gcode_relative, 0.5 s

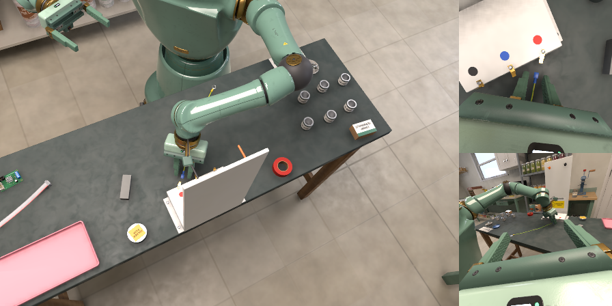R 440 -155 206, 28 96 -7, 96 -27 10, 110. L 662 193 15, 38 6 -92, 12 -99 -1, 28. Camera 1004 324 1008, -41 -2 -91, -30 95 11

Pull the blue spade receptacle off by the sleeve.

T2 G91 G1 X-12.6 Y-2.4 Z35.1 A0.2 B-3.9 C0.0 S27.6
